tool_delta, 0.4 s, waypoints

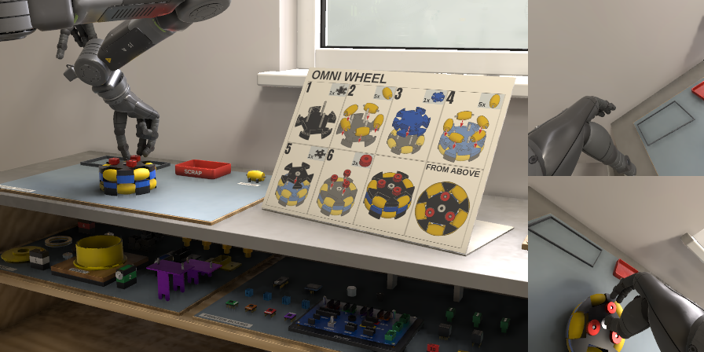R -279 276 1455, -1 100 0, 59 1 81, 31, tips 15 24 124, 24 69 125, 6 70 125, -10 40 61, -22 39 55. L -442 76 1667, 0 100 0, -48 0 -88, 96, tips 15 12 123, 21 -106 124, 4 -106 125, -13 -107 122, -28 -104 102. Base. Camera 361, 0 22 98, 100 1 0

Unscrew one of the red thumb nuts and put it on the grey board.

R501501500499500601500t500500500i500500500m500500500r500500503l500499504 L499500501 B500500500
